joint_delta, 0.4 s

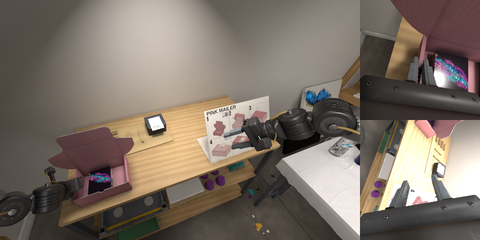R joints 85 48 -91 111 -41 9 -7, 527 -123 305, 14 73 -67, 25 63 74, 50. L joints 21 81 -83 118 17 -54 -78, 370 537 76, 58 32 -75, 49 -87 1, 9. Torso joints 892. Base. Camera 133 13 753, 73 11 -68, 16 -99 0

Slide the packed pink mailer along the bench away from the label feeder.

R421502543440554540731494 L465548482470543579505491 B500500500
